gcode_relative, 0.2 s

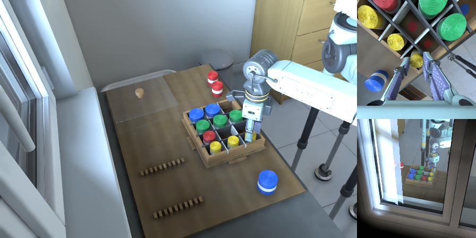R 549 19 81, 0 0 -100, -74 -67 0, 31. Base. Camera 950 540 781, -22 -68 -70, -93 37 -7

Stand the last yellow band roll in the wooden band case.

G91 G1 X0.1 Y0.1 Z-1.8 A0.0 B0.0 C0.0 S21.9
